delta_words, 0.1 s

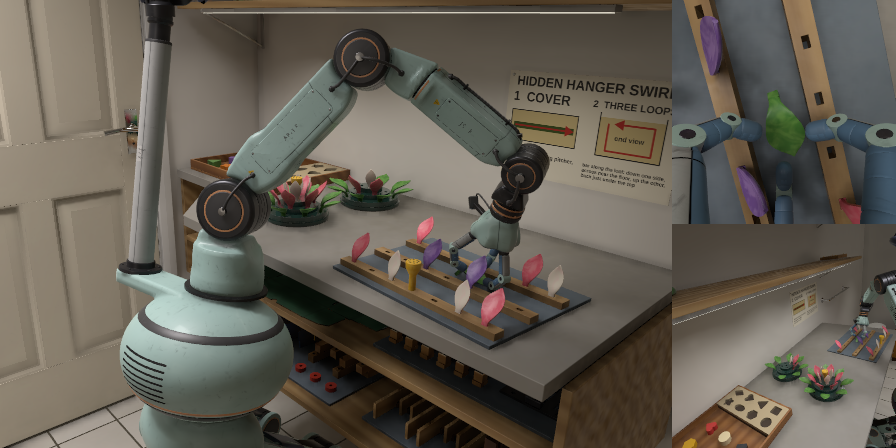R 294 471 1104, -19 94 29, 97 22 -8, 47, tips 0 -32 133, 27 16 133, -27 16 133. Base. Camera 499, 1 32 95, 100 -2 0

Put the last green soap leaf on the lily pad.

R left 2 down 8 away 2 tipaway 0 open 1t500500500i500500500m500500500 B500500500
